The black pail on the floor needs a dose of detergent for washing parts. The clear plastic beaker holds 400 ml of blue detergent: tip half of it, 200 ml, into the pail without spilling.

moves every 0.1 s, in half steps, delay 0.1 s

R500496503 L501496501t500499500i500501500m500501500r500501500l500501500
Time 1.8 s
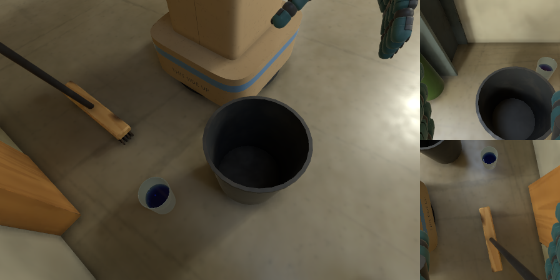C561 R387537366522595477422503438156t500404681i543593684m514593684r486593684l457593684e405504450 L551570345463558427415511551156t500597680i543407683m514407683r486407683l457407683e621489448

L493500498t500495500i500505500m500505500r500505500l500505500
R501496501 L479504495501500499500t500495500
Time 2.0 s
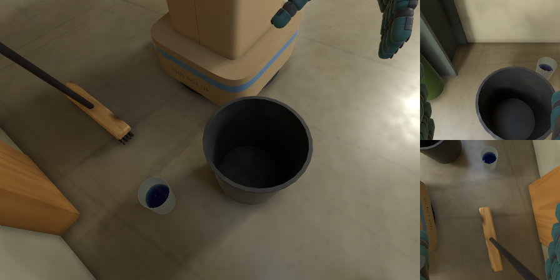C561 R387537366522595477422503438156t500404681i543593684m514593684r486593684l457593684e405504450 L551570345464558427415511551156t500596680i543407684m514407684r486407684l457407684e621489448

R501496499499500501500 L458510487504500499500t500495500i500505500m500505500r500505500l500505500
R503494497497500503500 L440514479506502497500t500496500i500505500m500505500r500505500l500505500
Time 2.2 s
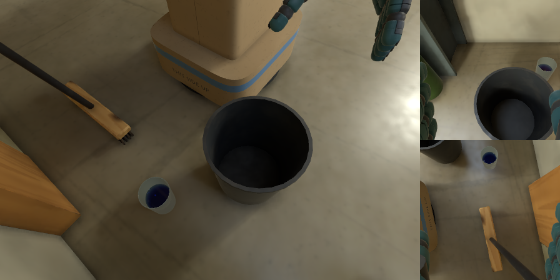C561 R387537366522595477422503438156t500404681i543593684m514593684r486593684l457593684e405504450 L547571344464559428415511551155t500592681i543411684m514411684r486411684l457411684e619492449

R506492497496500504500 L423520472507504499500t500496500i500505500m500505500r500505500l500505500
R506490497494500503500 L411526470510504499500t500496500
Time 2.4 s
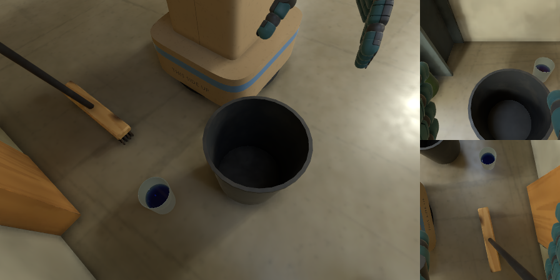C561 R387536365521595476422501438156t500404681i543593684m514593684r486593684l457593684e406504450 L540573341464561429415511552150t500590681i543414684m514414684r486414684l457414684e615499448

R506490495494500503500 L405526470511504498500t500493502i500502501m500502501r500502501l500502501
R506490495496500504500 L402526470510504496500t500499500i500501500m500501500r500501500l500501500
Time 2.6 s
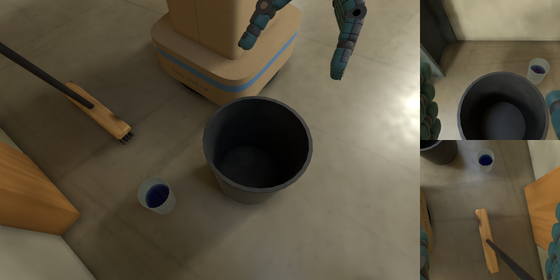C561 R388535364520594474422499438156t500404681i543593684m514593684r486593684l457593684e407505450 L530577338463563432416509553145t500588681i543416684m514416684r486416684l457416684e607508446

R507488493494500505500 L401528469510504496500t500496501i500502500m500502500r500502500l500502500
R509486492491500505500 L404528469511504498500t500489503i500505501m500505501r500505501l500505501
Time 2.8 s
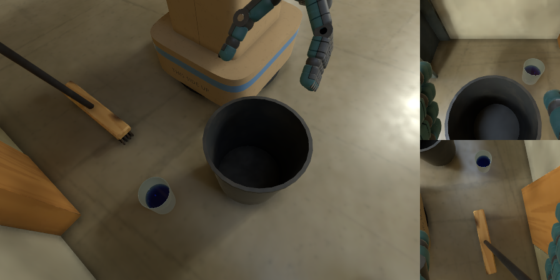C561 R388535363518594472422497438156t500404681i543593684m514593684r486593684l457593684e408506450 L520580334464566434417509555143t500586682i543417684m514417684r486417684l457417684e597517443

R509488492493500504500 L404526469510504499500t500499500i500499500m500499500r500499500l500499500
R509488492494500505500 L402526467510502499500t500493501i500502500m500502500r500502500l500502500
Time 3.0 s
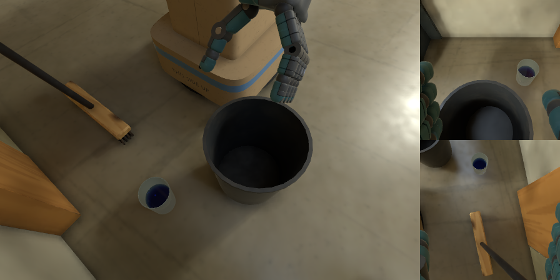C561 R389534362516594469422493438156t500404681i543593684m514593684r486593684l457593684e409507450 L509584331463569437418507556137t500582683i543419684m514419684r486419684l457419684e587524439

R507488493494500505500 L402528467511502498500t500505497i500497499m500497499r500497499l500497499
R510488493493500507500 L404528469510504496500
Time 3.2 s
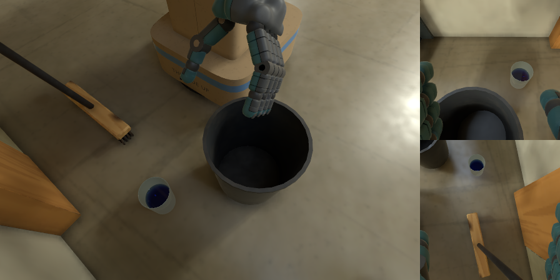C561 R390533361514593467422490438156t500404681i543593684m514593684r486593684l457593684e410507450 L499587327463571440418505557136t500581683i543419684m514419684r486419684l457419684e576529434

R507488493494500505500 L404526471509504498500
R507488493493500504500 L402526470509502498500t500504499
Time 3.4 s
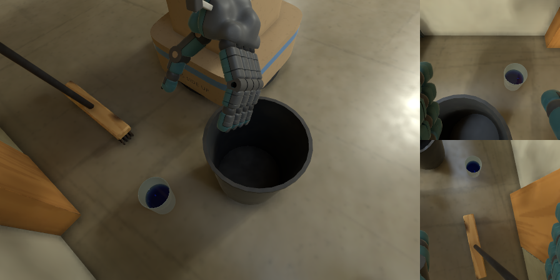C561 R391532360512593465422487439156t500404681i543593684m514593684r486593684l457593684e412509450 L488591324463574443419505558140t500584681i543417684m514417684r486417684l457417684e566532428

R507488493493500504500 L404526469509502498500
R507490496496500504500 L404526469510502496500
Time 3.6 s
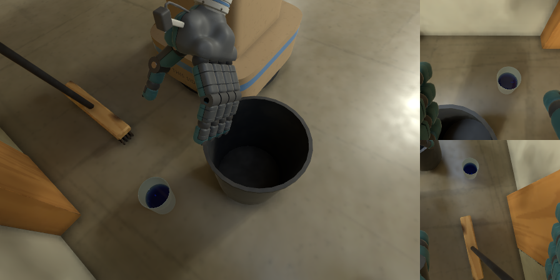C561 R391531359511592463422484439156t500404681i543593684m514593684r486593684l457593684e413509450 L478594320463576446419503559143t500586680i543417684m514417684r486417684l457417684e556534422

R507492496496498504500 L411524470509502498500
R504492496 L420522475507502499500
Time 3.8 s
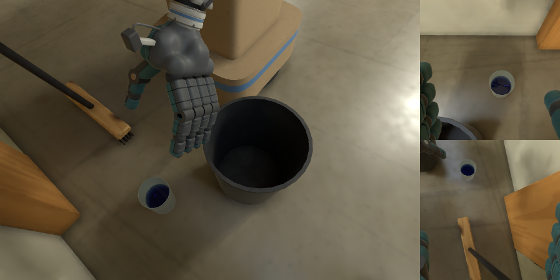C561 R392530358509592461423482439156t500404681i543593684m514593684r486593684l457593684e415510450 L467597316464578449420502560144t500587680i543417684m514417684r486417684l457417684e546534415

R504492499497500503500 L437516482507502499500
R503492500 L455508487504502499500
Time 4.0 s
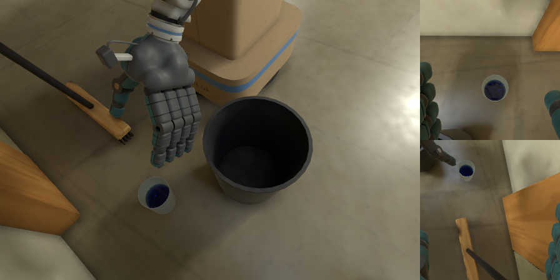C561 R392530358509591460423481439156t500404681i543593684m514593684r486593684l457593684e416510450 L459600314464580452420501561144t500587680i543417684m514417684r486417684l457417684e538533409

L476504492
hold
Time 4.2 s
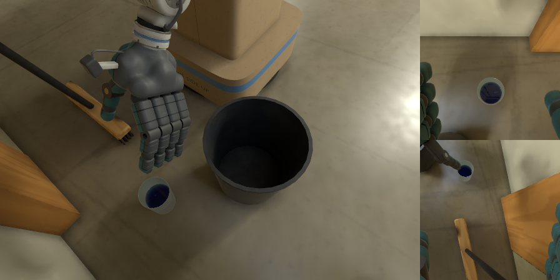C561 R393529357508591460423480439156t500404681i543593684m514593684r486593684l457593684e417510450 L455602312464581453421500561144t500587680i543417684m514417684r486417684l457417684e534531405

L501496501500500500500
hold
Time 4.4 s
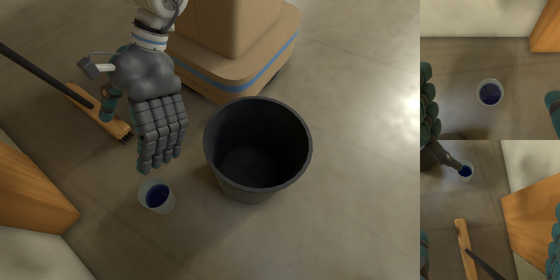C561 R393529357508591460423480439156t500404681i543593684m514593684r486593684l457593684e417510450 L454602312464581453421500561144t500587680i543417684m514417684r486417684l457417684e532531404

L501496501
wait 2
R500494503 L500494503
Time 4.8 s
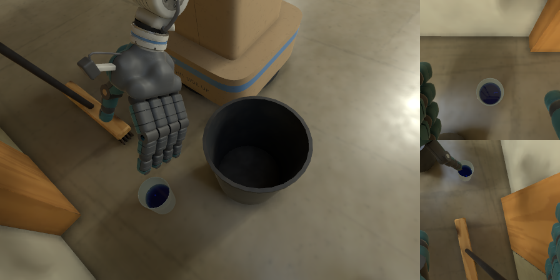C561 R393529357508591460423480439156t500404681i543593684m514593684r486593684l457593684e416510450 L454602312464581453421500561144t500587680i543417684m514417684r486417684l457417684e533531404

hold
L501494501
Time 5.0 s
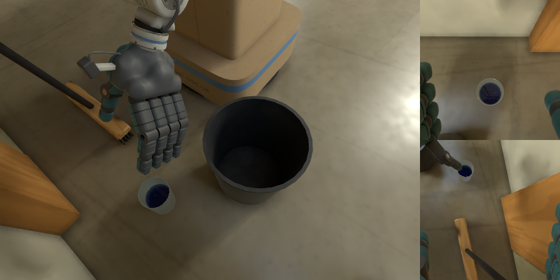C561 R393529357508591460423480439156t500404681i543593684m514593684r486593684l457593684e416510450 L454601312464581453421500561144t500587680i543417684m514417684r486417684l457417684e533531404

L501496501
hold
R503498503
R503504503e496504498 L501504501e496504493
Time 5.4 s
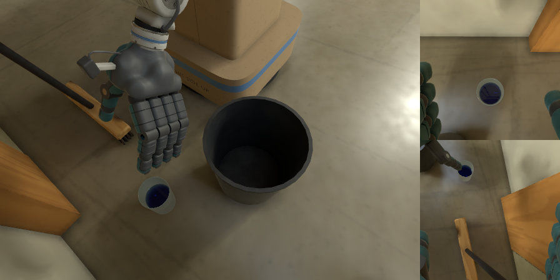C561 R393529357508591460423480439156t500404681i543593684m514593684r486593684l457593684e416510450 L454601312464581453421500561144t500587680i543417684m514417684r486417684l457417684e533531404

R500514503e496516498 L503514503e496514493
R500526503e493528498 L503526503e496528493
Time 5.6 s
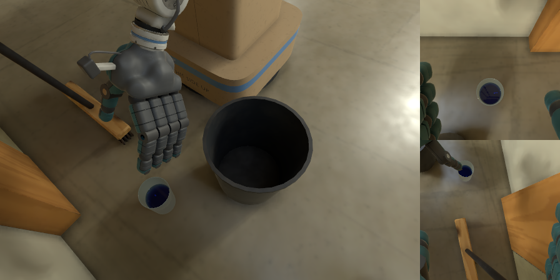C561 R393529358508591460423480439156t500404681i543593684m514593684r486593684l457593684e416511450 L454602312464581453421500561144t500587680i543417684m514417684r486417684l457417684e533531404

R500536503e493538495 L500534503500500500500e496538493
R501544501e493546495 L500542503e495542491
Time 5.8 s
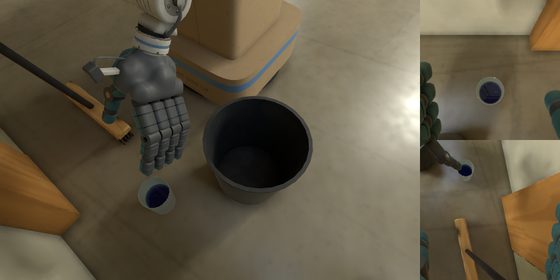C561 R393533358508591460423480439156t500404681i543593684m514593684r486593684l457593684e416514450 L455605312464581454421500561144t500587680i543417684m514417684r486417684l457417684e533534404

R501550501e496548498 L501548501500500500500e495542491
R501548501e494546497 L501546501e495542491
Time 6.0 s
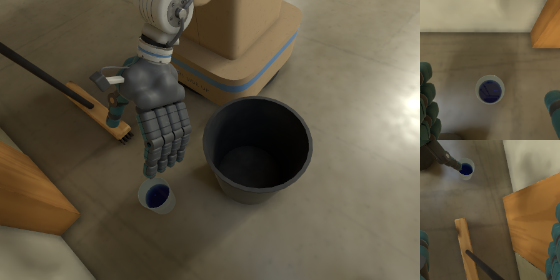C561 R393538358508591460423480439156t500404681i543593684m514593684r486593684l457593684e416519450 L455610313464581454421500561144t500587680i543417684m514417684r486417684l457417684e533539404

R500542503e492544497 L500542503e496542493
R500538503e490544495 L500538503e496542493
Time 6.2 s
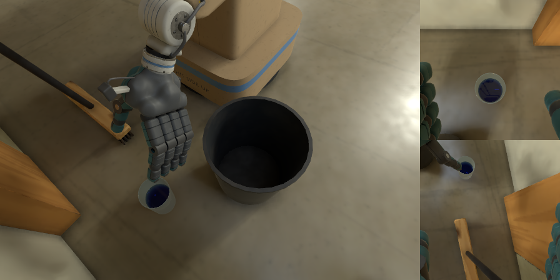C561 R393544358508591460423480439156t500404681i543593684m514593684r486593684l457593684e417525450 L455616313464581454421500561144t500587680i543417684m514417684r486417684l457417684e533544404

R500536503e489542494 L501534501e496542493
R501540501501500499500e492544494 L501536501e496544493
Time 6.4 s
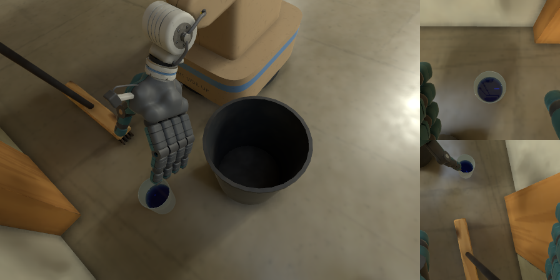C561 R393548358508591460423480439156t500404681i543593684m514593684r486593684l457593684e416530449 L455621313464581454421500561144t500587680i543417684m514417684r486417684l457417684e533549404

R501540501e492544494 L499540501500500500500e495544491
R500538503e492546494 L499538501e496544493
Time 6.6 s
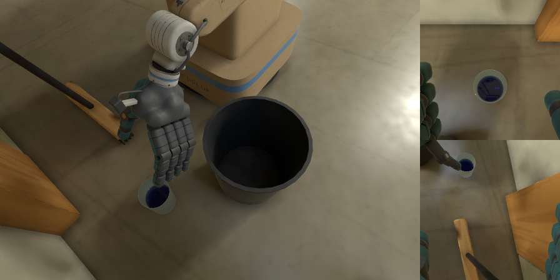C561 R393553358508591460423480439156t500404681i543593684m514593684r486593684l457593684e416535449 L455625313464581454421500561144t500587680i543417684m514417684r486417684l457417684e533554404

R500538503e490548495 L501538501e496544493
R501536501e492546494 L501536501e499544493
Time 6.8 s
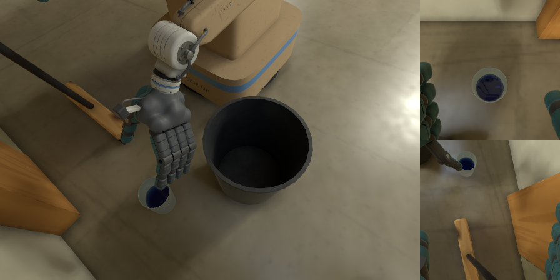C561 R393558358508591460423481439156t500404681i543593684m514593684r486593684l457593684e415540449 L455630313464581454421500561144t500587680i543417684m514417684r486417684l457417684e533558404

R501538501e492546494 L501536501e496544493
R500538500e493546495 L500536500e496544493
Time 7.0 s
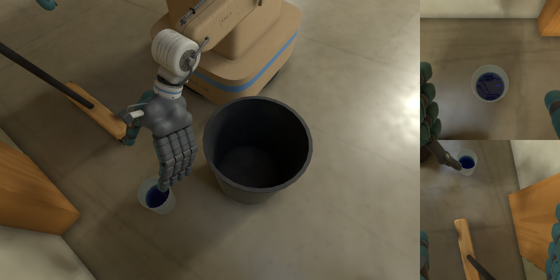C561 R393562358509591460423481439156t500404681i543593684m514593684r486593684l457593684e415546448 L455635313465582454421500561144t500587680i543417684m514417684r486417684l457417684e534563404

R500540503e493548495 L501540501e496544493
R500538503e492546494 L500536500e496544493
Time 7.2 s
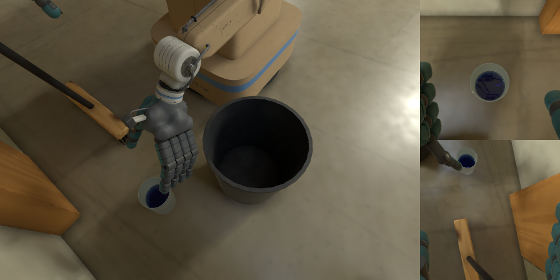C561 R393567358508591460423481439156t500404681i543593684m514593684r486593684l457593684e415551448 L455639313465582454421500561144t500587680i543417684m514417684r486417684l457417684e534568404

R500536503e492546494 L500534500e499544493
R500538500e492548494 L500538500e498544491
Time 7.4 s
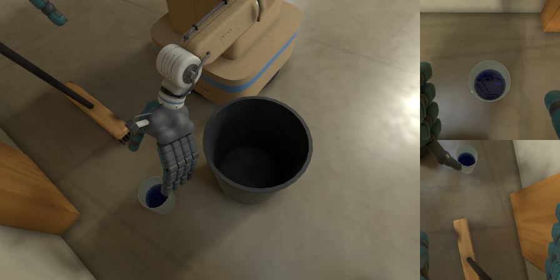C561 R393571358508591460423481439156t500404681i543593684m514593684r486593684l457593684e414556447 L455643313464581454421500561144t500587680i543417684m514417684r486417684l457417684e534573404

R500536500e492546494 L500536500e497544494
R500536500e492546494 L500534500e497544494
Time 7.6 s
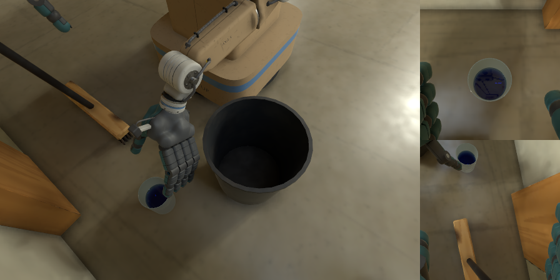C561 R393575358508591460423481439156t500404681i543593684m514593684r486593684l457593684e414561447 L455648313464581454421500561144t500587680i543417684m514417684r486417684l457417684e534578403

R501532501e492546494 L499530499e499544493
R500528503499500501500e488546492 L499526499e499544493
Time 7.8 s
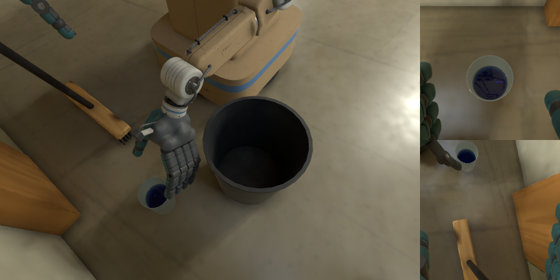C561 R393579358508591460423481439156t500404681i543593684m514593684r486593684l457593684e413567446 L455652313464581454421500561144t500587680i543417684m514417684r486417684l457417684e535583403

R499516501e486538491 L497518500e499540493
R500504500e488520492 L496504498499500501500e497522494
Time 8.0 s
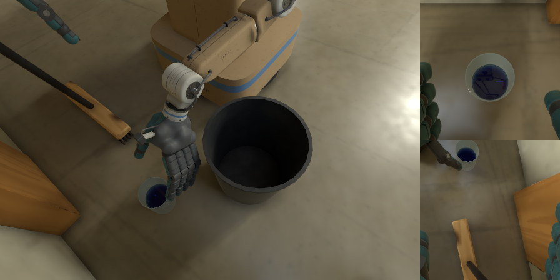C561 R393583358508591460423480439156t500404681i543593684m514593684r486593684l457593684e413572445 L455655313465581454421500561144t500587680i543417684m514417684r486417684l457417684e535588403

hold
R501496501
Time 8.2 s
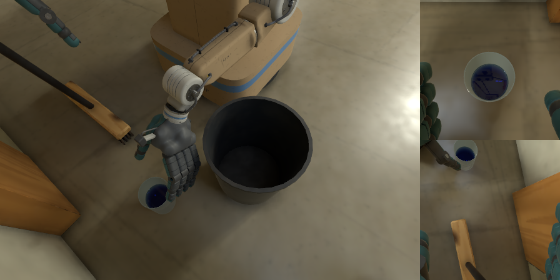C561 R393584358508591459423480440156t500404681i543593684m514593684r486593684l457593684e412575444 L455656312464581454421500561144t500587680i543417684m514417684r486417684l457417684e535591403

hold
hold
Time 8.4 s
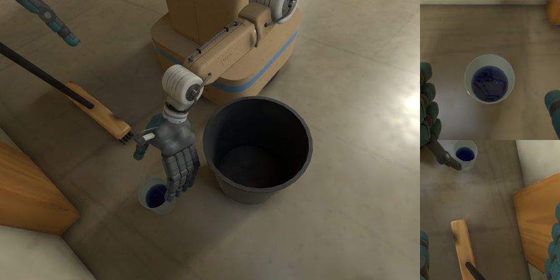C561 R393583358508591459423479439156t500404681i543593684m514593684r486593684l457593684e412574444 L454656312464581454421500561144t500587680i543417684m514417684r486417684l457417684e535591403

L501498501
L499502499t500495500i500505500m500505500r500505500l500505500
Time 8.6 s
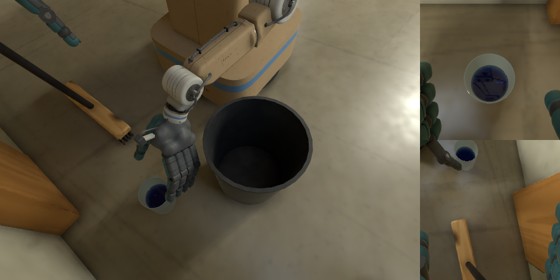C561 R393584358508591460423480439156t500404681i543593684m514593684r486593684l457593684e412574444 L454656312464581454421500561144t500587680i543417684m514417684r486417684l457417684e535590403

L496512496
L492524491
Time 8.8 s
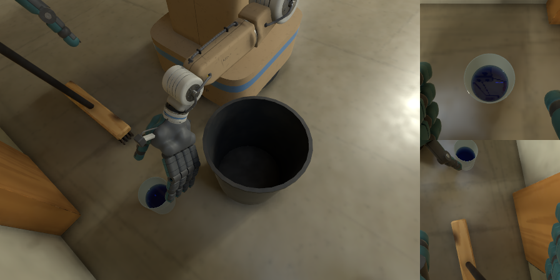C561 R393584358508591460423480439156t500404681i543593684m514593684r486593684l457593684e412574444 L454656312464581454421500561143t500586680i543417684m514417684r486417684l457417684e535590402

L489540485t500496500i500504500m500504500r500504500l500504500
L488552484t500496500i500504500m500504500r500504500l500504500
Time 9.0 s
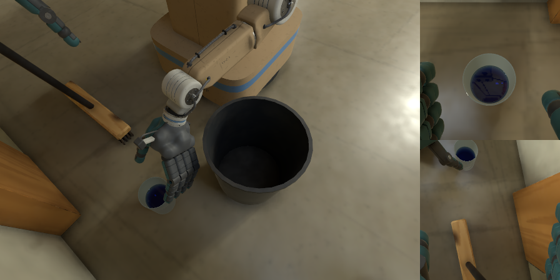C561 R393584358508591460423480439156t500404681i543593684m514593684r486593684l457593684e412574444 L453659311464581454421500561135t500583681i543421684m514421684r486421684l457421684e534590401

L489564485t500496500i500504500m500504500r500504500l500504500
L491564487t500496500i500503500m500503500r500503500l500503500
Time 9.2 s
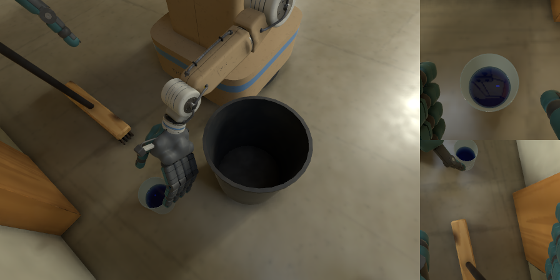C561 R393584358508591460423480439156t500404681i543593684m514593684r486593684l457593684e412574444 L452665309464581454421500561131t500581681i543423684m514423684r486423684l457423684e531590398

L493556490t500495501
L492546491t500500499
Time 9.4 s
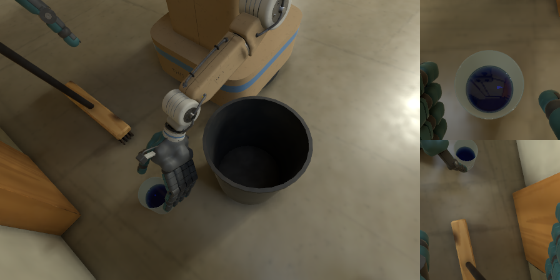C561 R393584358508591460423480439156t500404681i543593684m514593684r486593684l457593684e412574444 L451673307464581454421500561127t500578681i543425684m514425684r486425684l457425684e528589395

L491542490t500496500i500502500m500502500r500502500l500502500
L491538490t500489502i500505501m500505501r500505501l500505501
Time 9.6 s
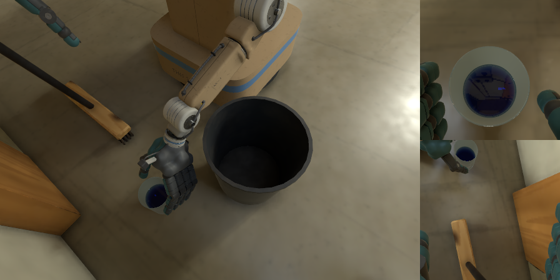C561 R393584358508591460423480439156t500404681i543593684m514593684r486593684l457593684e412574444 L450679306464581454421500561125t500577681i543426684m514426684r486426684l457426684e525588392

L495530491t500498500i500501500m500501500r500501500l500501500
L496516493t500502500
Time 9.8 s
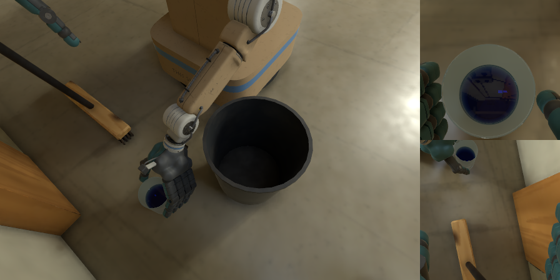C561 R393584358508591460423480439156t500404681i543593684m514593684r486593684l457593684e412574444 L449683305464581454421500561122t500575681i543427684m514427684r486427684l457427684e521587388

hold
L501496501t500504499
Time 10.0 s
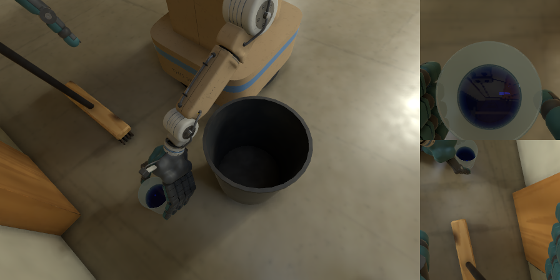C561 R393584358508591460423480439156t500404681i543593684m514593684r486593684l457593684e412574444 L448686304464581454421500561119t500573681i543428684m514428684r486428684l457428684e518585386

Li500499500m500499500r500499500l500499500
hold
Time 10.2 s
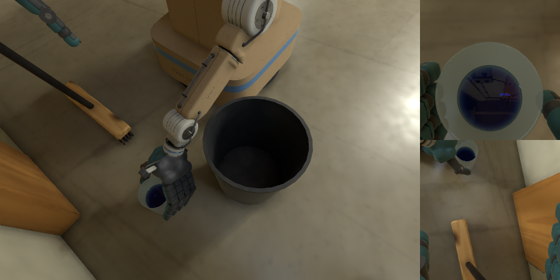C561 R393584358508591460423480439156t500404681i543593684m514593684r486593684l457593684e412574444 L448686304464581454421500561122t500575681i543427684m514427684r486427684l457427684e518585386

Lt500496500i500504500m500504500r500504500l500504500
L499496501t500491500i500510500m500510500r500510500l500510500
Lt500489500i500511500m500511500r500511500l500511500
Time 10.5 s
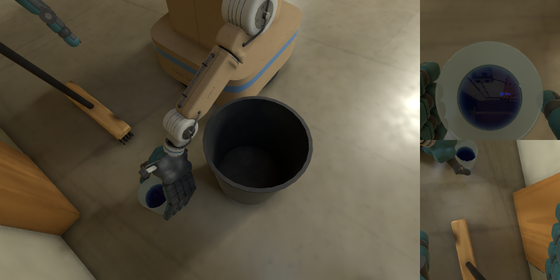C561 R393584358508591460423480439156t500404681i543593684m514593684r486593684l457593684e412574444 L448686304464581454421500561123t500576681i543427684m514427684r486427684l457427684e518585386

Lt500489500i500511500m500511500r500511500l500511500
Lt500489500i500511500m500511500r500511500l500511500
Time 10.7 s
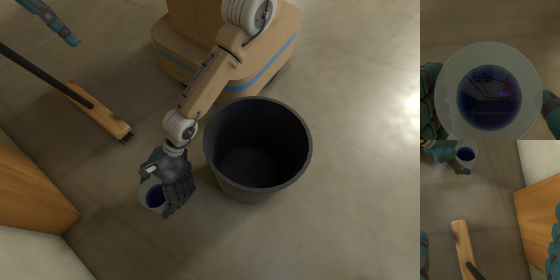C561 R393584358508591460423480439156t500404681i543593684m514593684r486593684l457593684e412574444 L448686304464581454421500561110t500571681i543434684m514434684r486434684l457434684e518585386

Lt500489500i500511500m500511500r500511500l500511500
Lt500489500i500511500m500511500r500511500l500511500
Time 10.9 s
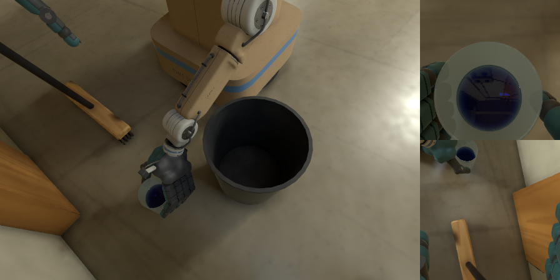C561 R393584358508591460423480439156t500404681i543593684m514593684r486593684l457593684e412574444 L448686304464581454421500561099t500565681i543440684m514440684r486440684l457440684e518585386

Lt500489500i500510500m500499500r500510500l500510500
Lt500501500i500505500r500505500l500505500
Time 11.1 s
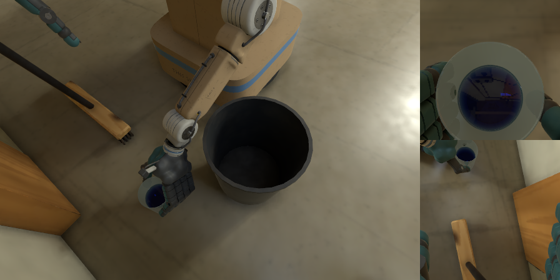C561 R393584358508591460423480439156t500404681i543593684m514593684r486593684l457593684e412574444 L448686304464581454421500561088t500560681i543446684m514446684r486446684l457446684e518585386

Li500505500r500505500l500505500
hold
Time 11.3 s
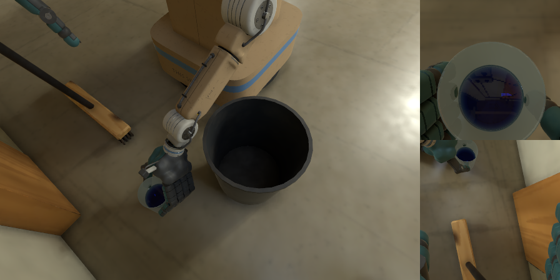C561 R393584358508591460423480439156t500404681i543593684m514593684r486593684l457593684e412574444 L448686304464581454421500561086t500559681i543447684m514447684r486447684l457447684e518585386

hold
hold
hold
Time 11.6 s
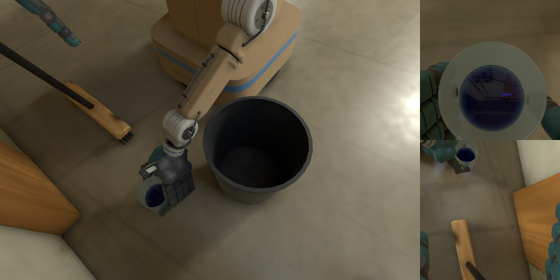C561 R393584358508591460423480439156t500404681i543593684m514593684r486593684l457593684e412574444 L448686304464581454421500561088t500561681i543447684m514447684r486447684l457447684e518585386

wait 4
Lt500497500i500501500m500501500r500501500l500501500
Lt500489499i500505499m500505499r500505499l500505499
